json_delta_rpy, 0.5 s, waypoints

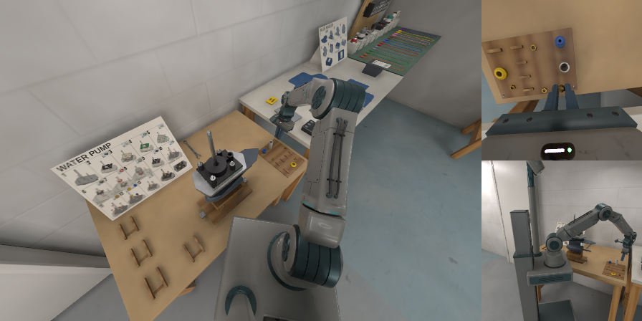R 655 48 77, -8 7 -99, 67 75 0, 12. Base. Head 9 55. Camera -5 161 741, 57 9 -82, 15 -99 0

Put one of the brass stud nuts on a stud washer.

{"arm": {"position": {"x": -58.3, "y": 47.9, "z": 179.3}, "rotation": {"roll": 0.2, "pitch": 0.3, "yaw": -16.3}, "grip": 0.09}}
